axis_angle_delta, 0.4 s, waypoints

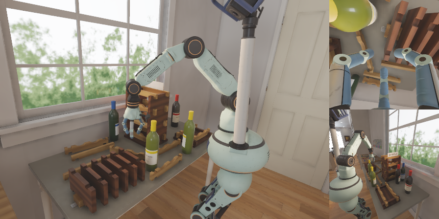R 439 320 232, 1 -2 -100, 51 86 -1, 47, tips 0 -32 146, 27 16 147, -28 16 147. Base. Camera -82 1073 663, 40 -87 -30, -90 -43 7

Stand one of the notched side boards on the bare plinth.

position: -1.2 3.8 -6.7; rotation: 0.06 0.03 1.00 16.7; gripper: 4.8; thumb: 0.0 0.0 0.1; index: 0.0 0.0 0.0; middle: 0.0 0.0 0.0
